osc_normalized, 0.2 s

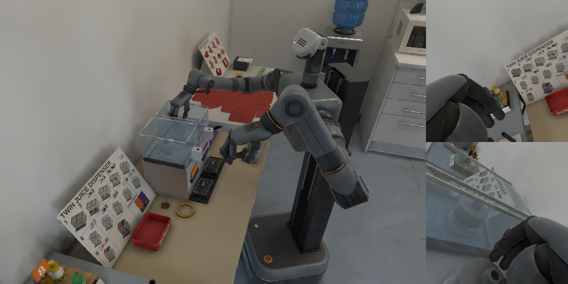R 573 -245 282, 14 11 -98, 82 55 18, 35, tips 17 21 124, 26 72 125, 6 72 125, -13 41 65. L 450 431 556, 9 -2 -100, -98 17 -9, 34, tips 16 -21 123, 26 -72 125, 6 -72 124, -13 -40 67. Base. Camera 644 1096 1115, -14 -79 -59, -99 17 1

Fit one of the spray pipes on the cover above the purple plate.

[0.000, 0.000, 0.000, 0.000, 0.000, 0.000, 0.27, 0.000, 0.000, 0.000, 0.000, 0.000, 0.000, 0.000, 0.000, 0.000, 0.001, -0.007, 0.009, 0.000, 0.000, 0.000, 0.000, 0.000, 0.000, 0.29, 0.000, 0.000, 0.000, 0.000, 0.000, 0.000, 0.000, 0.000, 0.000, 0.000, 0.000, 0.000, 0.000, 0.000, 0.000]
